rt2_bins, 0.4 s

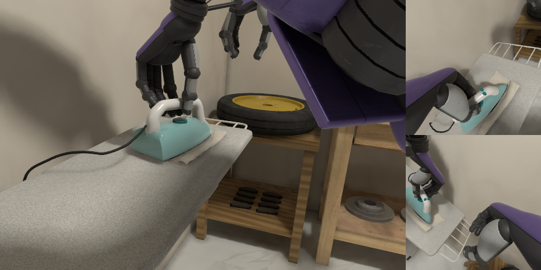R 861 10 1134, 0 0 -100, 64 77 0, 54, tips 26 42 217, 36 121 219, 7 122 219, -22 123 213, -48 127 191. L 677 320 1000, -25 -9 -96, -88 -38 26, 10, tips 28 -65 216, 37 -102 220, 7 -101 219, -22 -105 212, -48 -104 191. Camera -170 672 1215, 85 -42 -30, -43 -90 5

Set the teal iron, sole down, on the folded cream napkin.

0 128 128 128 128 128 128 173 128 128 128 128 128 128 128 128 128 128 128 128 128 128 128 128 128 131 129 128 127 255 128 128 128 128 128 128 128 128 128 128 128 128 128 128 128
